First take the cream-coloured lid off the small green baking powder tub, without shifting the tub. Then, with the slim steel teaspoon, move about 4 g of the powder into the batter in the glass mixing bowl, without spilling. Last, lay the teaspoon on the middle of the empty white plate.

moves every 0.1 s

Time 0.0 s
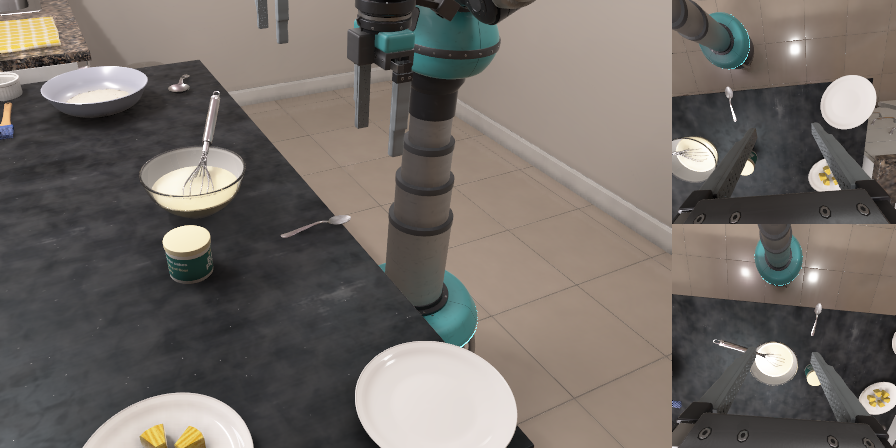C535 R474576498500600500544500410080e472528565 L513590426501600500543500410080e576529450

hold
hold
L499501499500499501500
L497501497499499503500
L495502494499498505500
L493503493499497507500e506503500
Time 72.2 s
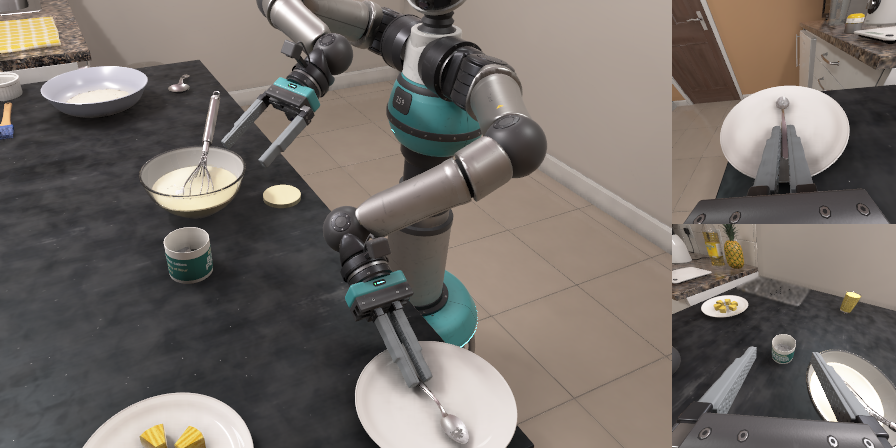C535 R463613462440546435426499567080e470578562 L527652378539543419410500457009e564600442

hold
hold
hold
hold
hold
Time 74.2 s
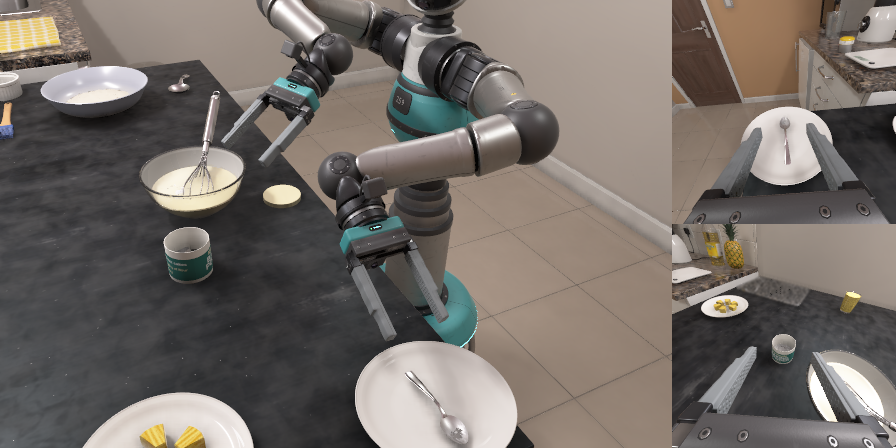C535 R463613462440546435426499567080e470578562 L524630383538543418410500457069e567594443

L494463513499499500516e497484503
L495474509
L497484506
L499493503500500499500
hold
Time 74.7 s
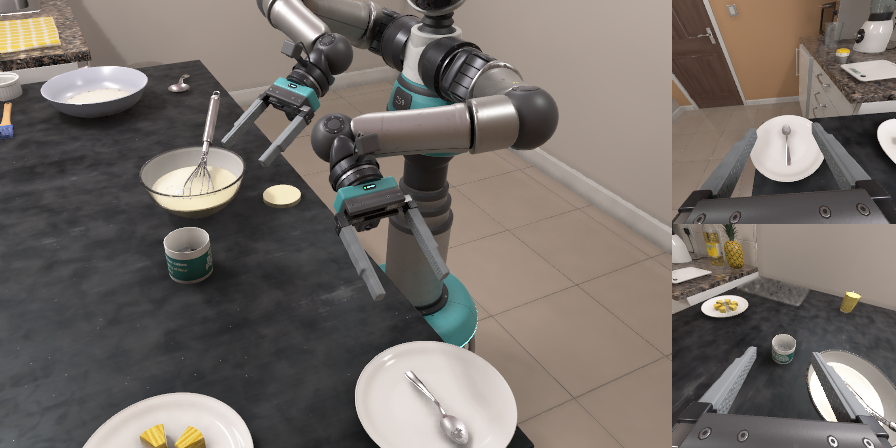C535 R463613462440546435426499567080e470578562 L522619387539542418410500457080e566589444

hold
hold
hold
hold
hold
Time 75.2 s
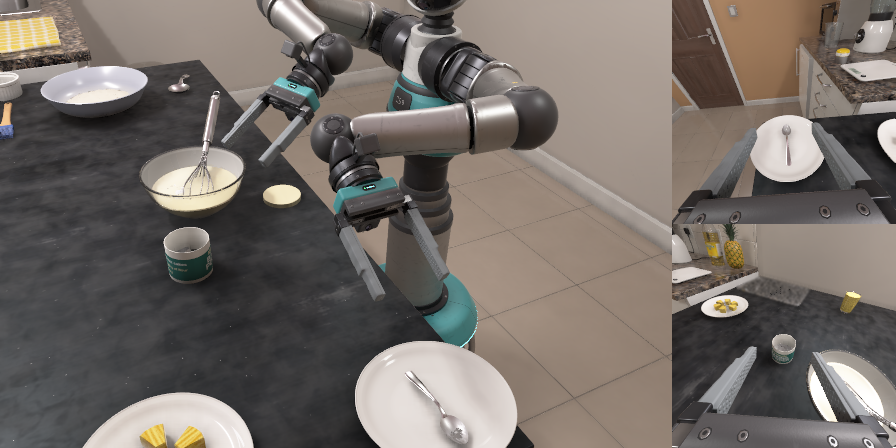C535 R463613462440547435426499567080e470578562 L523620387539542418410500457080e566589444

hold
hold
hold
hold
hold
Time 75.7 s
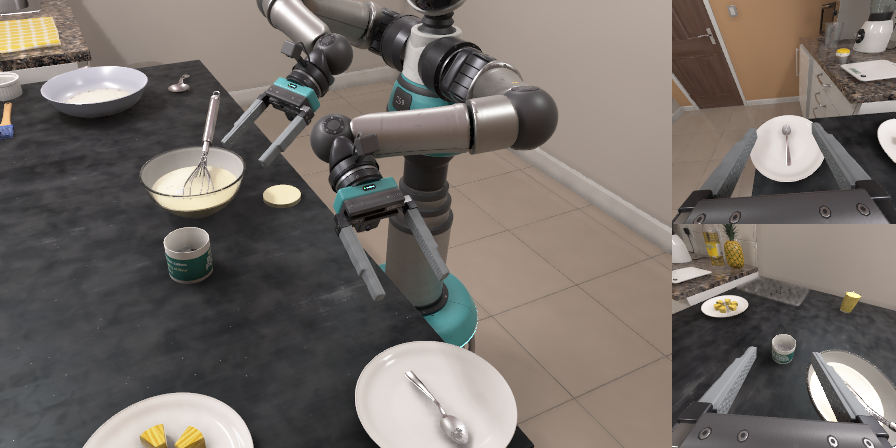C535 R463613462440547435426499567080e470578562 L522620387539542418410500457080e566589444

hold
hold
hold
hold
hold
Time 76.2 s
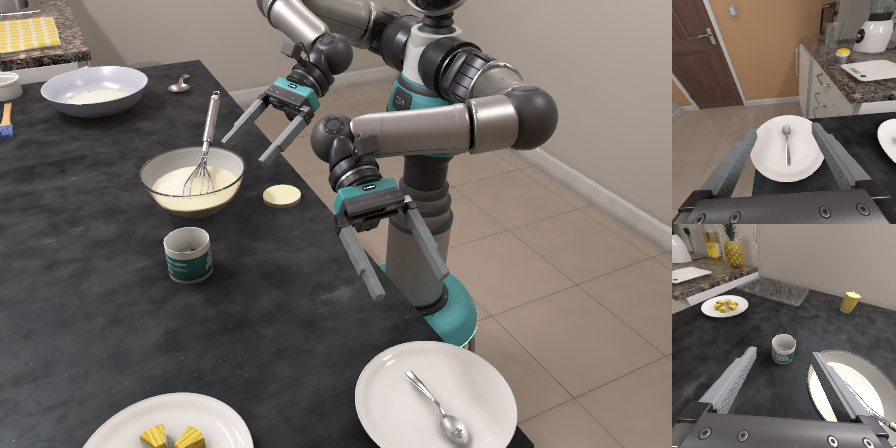C535 R463613462440546435426499567080e470578562 L522620387539542418410500457080e566589444

hold
hold
hold
hold
hold
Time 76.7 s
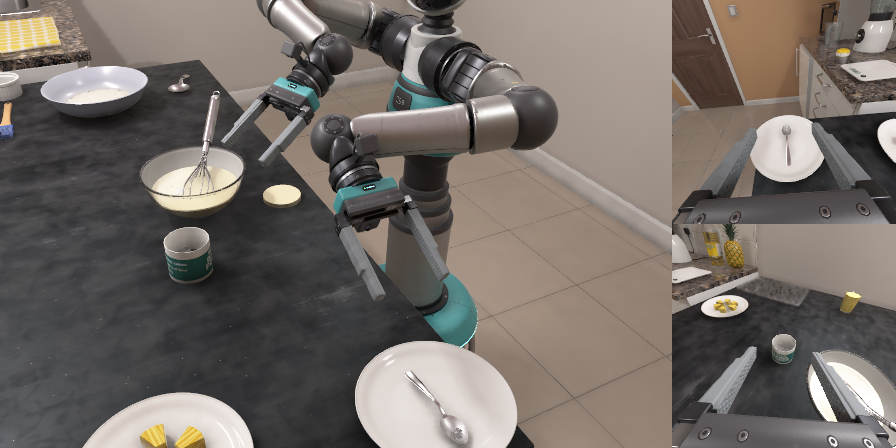C535 R463613462440546435426499567080e470578562 L523620387539542418410500457080e566589444

hold
hold
hold
hold
hold
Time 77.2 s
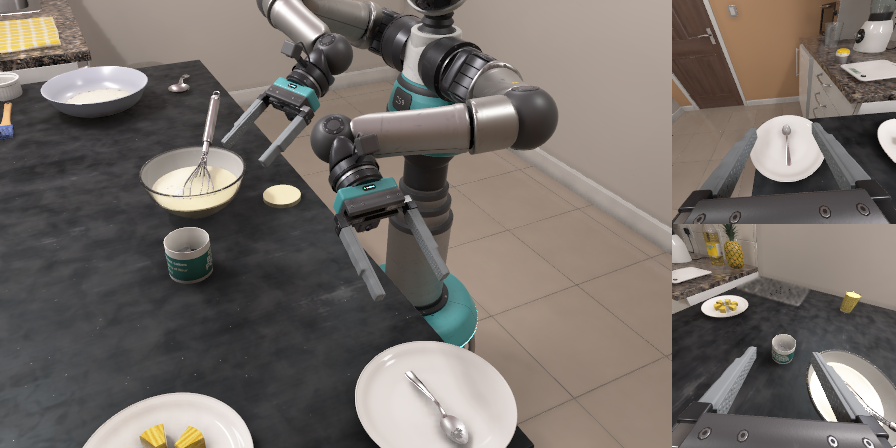C535 R463613462440547435426499567080e470578562 L523620387539542418410500457080e566589444

hold
hold
hold
hold
hold
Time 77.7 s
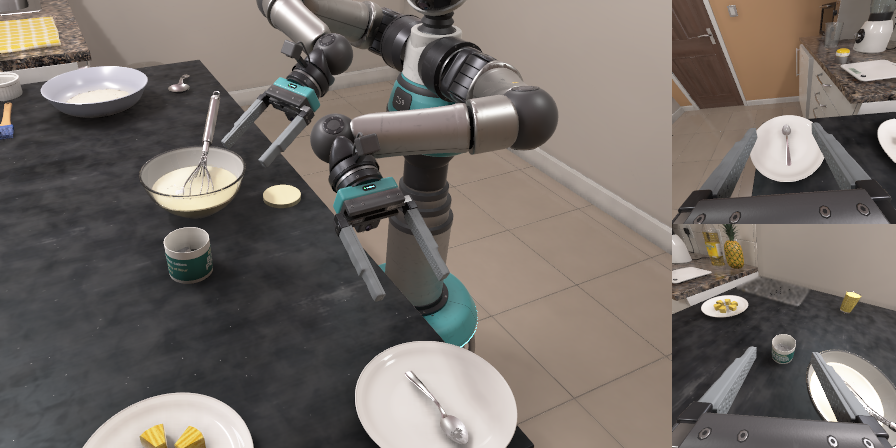C535 R463613462440547435426499567080e470578562 L523620387539542418410500457080e566589444

hold
hold
hold
hold
hold
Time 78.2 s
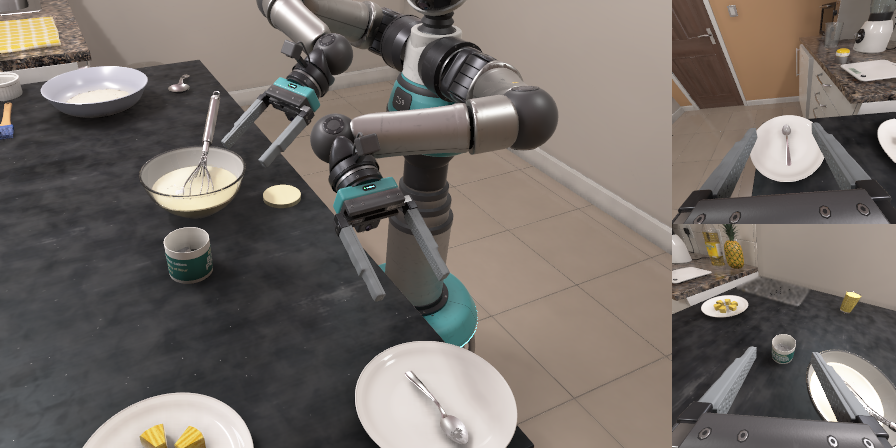C535 R463613462440547435426499567080e470578562 L522620387539542418410500457080e566589444

hold
hold
hold
hold
hold
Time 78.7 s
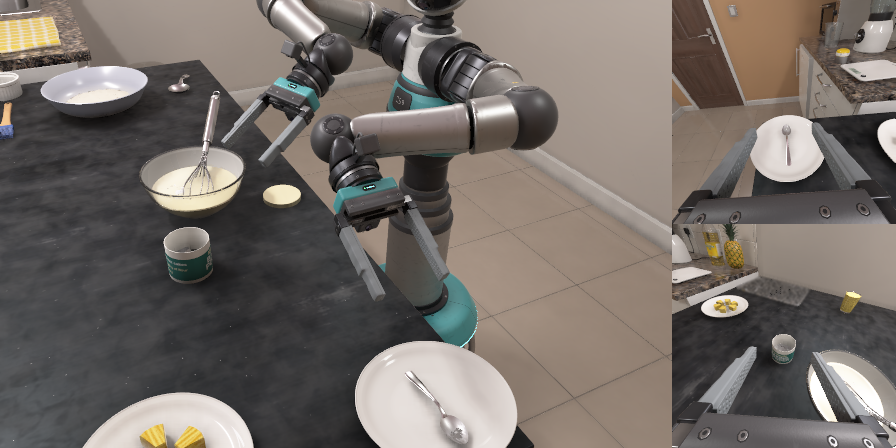C535 R463613462440547435426499567080e470578562 L522620387539542418410500457080e566589444

hold
hold
hold
hold
hold
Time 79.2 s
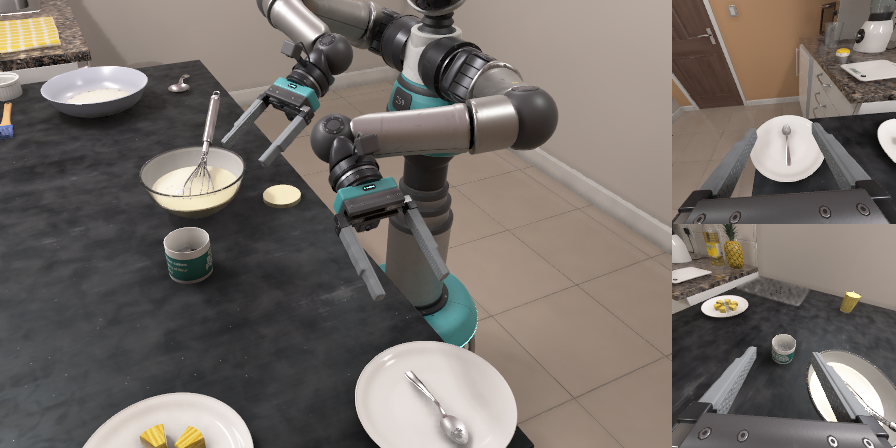C535 R463613462440546435426499567080e470578562 L522620387539542418410500457080e566589444

hold
hold
hold
hold
hold
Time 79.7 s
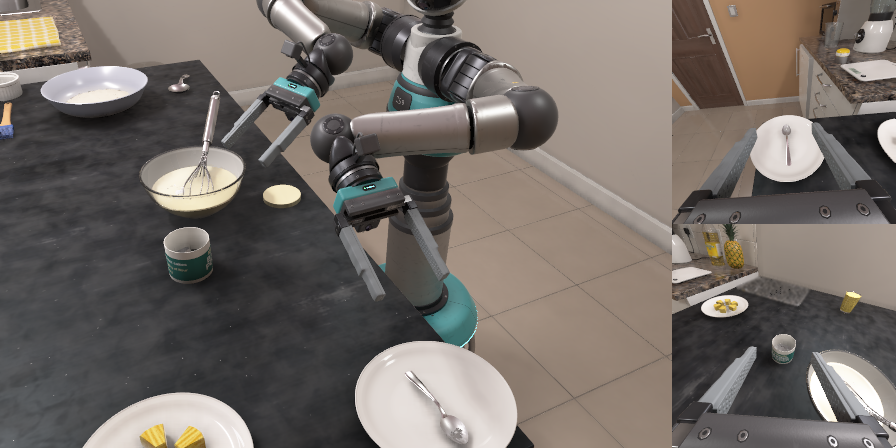C535 R463613462440547435426499567080e470578562 L523620387539542418410500457080e566589444

hold
hold
hold
hold
hold
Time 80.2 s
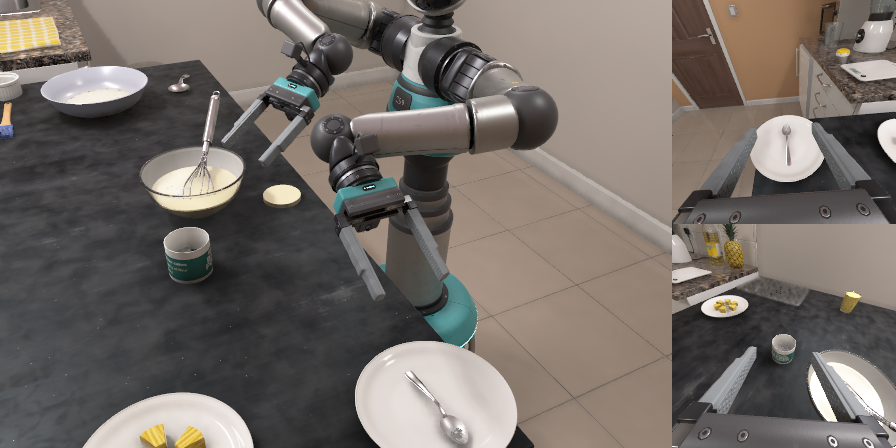C535 R463613462440547435426499567080e470578562 L523620387539542418410500457080e566589444

hold
hold
hold
hold
hold
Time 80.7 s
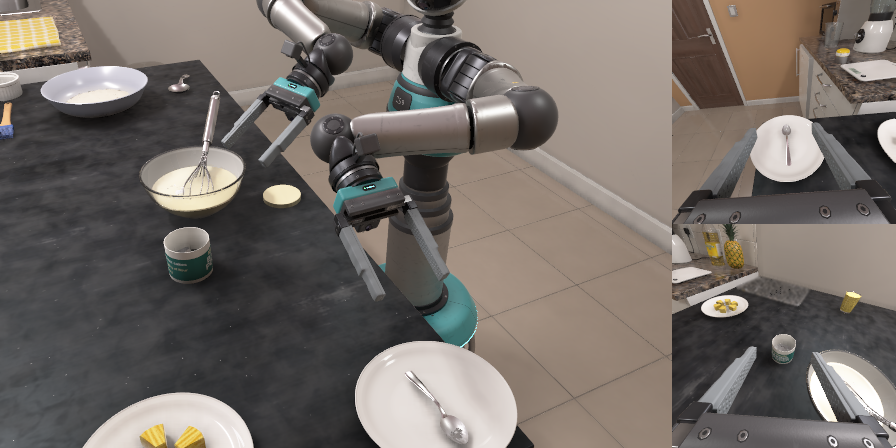C535 R463613462440547435426499567080e470578562 L523620387539542418410500457080e566589444

hold
hold
hold
hold
hold
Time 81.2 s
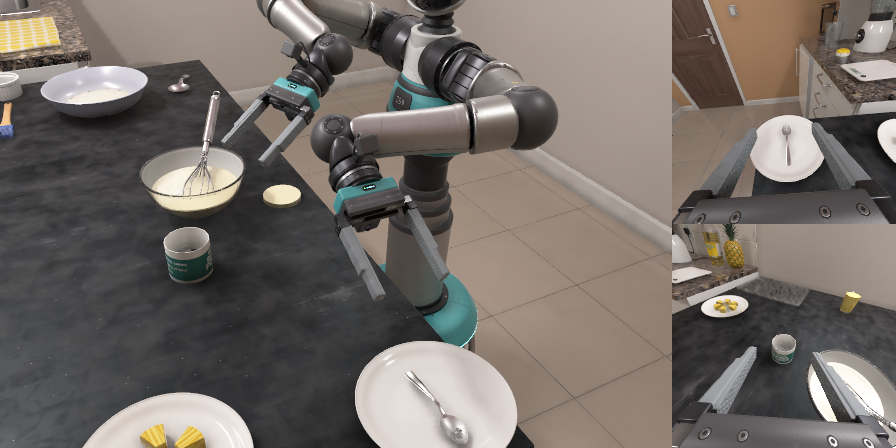C535 R463613462440546435426499567080e470578562 L522620387539542418410500457080e566589444

hold
hold
hold
hold
hold
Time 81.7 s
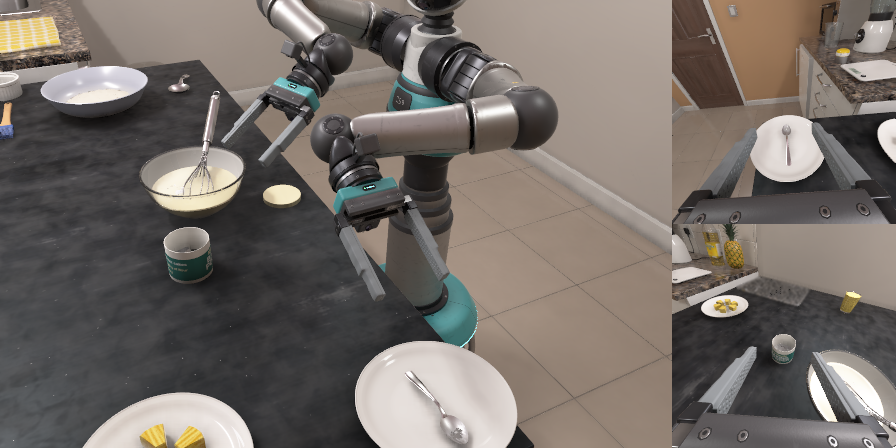C535 R463613462440547435426499567080e470578562 L522620387539542418410500457080e566589444

hold
hold
hold
hold
hold
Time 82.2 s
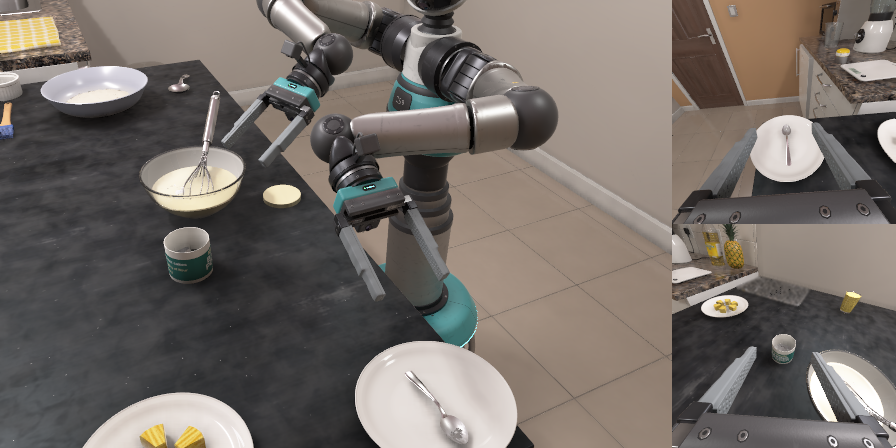C535 R463613462440547435426499567080e470578562 L522620387539542418410500457080e566589444

hold
hold
hold
hold
hold
